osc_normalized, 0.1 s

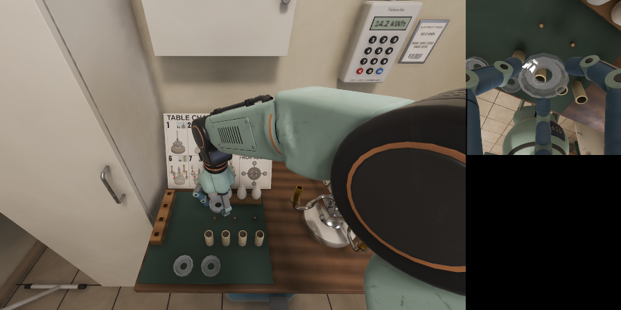R 407 253 148, 0 1 -100, 0 -100 -1, 51, tips 0 -34 146, 29 17 146, -28 16 146. Base. Head 0 41. Camera 60 210 636, 75 0 -66, 0 -100 0

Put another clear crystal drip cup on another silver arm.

[0.067, -0.124, 0.041, 0.000, 0.000, 0.000, 0.49, 0.000, 0.000, 0.000, 0.000, 0.000, 0.000, 0.000, 0.000, 0.000, 0.000, 0.000, 0.000, 0.000, 0.000]
